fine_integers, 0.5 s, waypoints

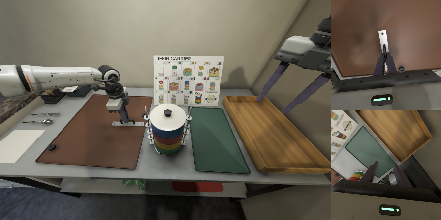R 411 -340 273, 0 0 -100, -80 -60 0, 60. L 535 210 43, 0 0 -100, 100 -2 0, 9. Base. Head 0 45. Camera 151 0 501, 71 0 -71, 0 -100 0
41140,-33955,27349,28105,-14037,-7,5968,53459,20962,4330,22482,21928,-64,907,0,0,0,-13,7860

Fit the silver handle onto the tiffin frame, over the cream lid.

41143,-33958,27346,28106,-14037,-8,5968,51932,13104,20030,22491,21918,-42,29,1,-1,-3,-9,7855
